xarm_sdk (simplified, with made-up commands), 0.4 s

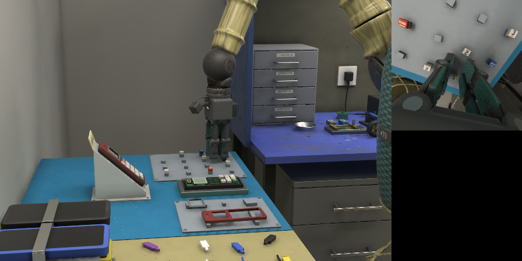R 542 -259 31, 1 -1 -100, 16 -99 1, 21. Camera 753 1124 440, -11 -96 -25, -99 11 0
arm.set_servo_cartesian([542.1, -259.3, 31.4, 179.6, -0.5, 9.0])
arm.set_gripper_position(159)

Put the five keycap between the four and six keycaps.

arm.set_servo_cartesian([542.5, -259.5, 30.1, 179.6, -0.5, 9.0])
arm.set_gripper_position(68)
